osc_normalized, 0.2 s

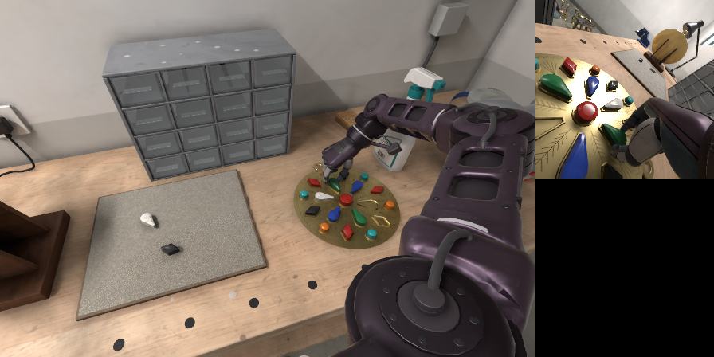R 341 -510 902, 0 0 -100, 40 92 0, 13, tips 12 21 104, 12 56 106, 6 38 53, -8 35 47, -18 35 43. Base. Head -43 46. Camera 109 -59 1406, 51 -47 -72, -68 -73 0

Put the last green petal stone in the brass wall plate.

[0.001, 0.008, 0.068, 0.000, 0.000, 0.000, 0.43, 0.000, -0.034, 0.001, -0.001, 0.043, 0.001, 0.000, 0.000, 0.022, 0.000, 0.000, 0.000, 0.001, -0.006, 0.010, 0.000, 0.000, 0.000, 0.000, 0.000]
